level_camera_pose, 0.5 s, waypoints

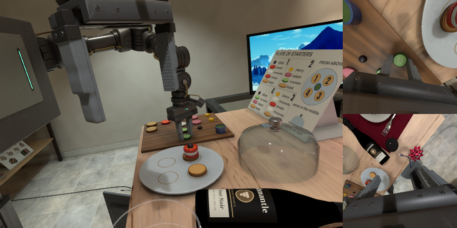R -45 43 236, 0 100 0, -61 0 -80, 110. L 6 322 738, 0 100 0, -79 0 -62, 37. Base. Camera 349, -5 30 95, 99 15 0
R489511309500600500439500420110 L502580435500600500421500438037 B500500500

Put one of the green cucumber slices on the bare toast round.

L503567415500600500421500438034
